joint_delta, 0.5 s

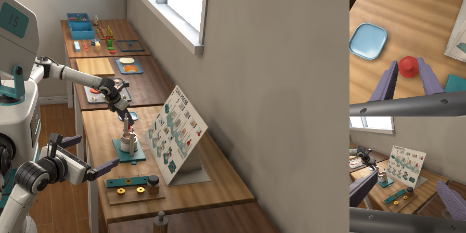R joints -1 55 53 133 -59 76 -2, 346 -248 1255, 56 80 -23, 77 -60 -21, 128. L joints 62 84 -74 100 -123 62 64, 488 567 915, 40 32 -86, 62 -79 0, 42. Torso joints 394. Base. Camera 368 -1322 1926, 16 87 -46, 99 -15 6

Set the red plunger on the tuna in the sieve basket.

L489485494474492480498478 B500500500
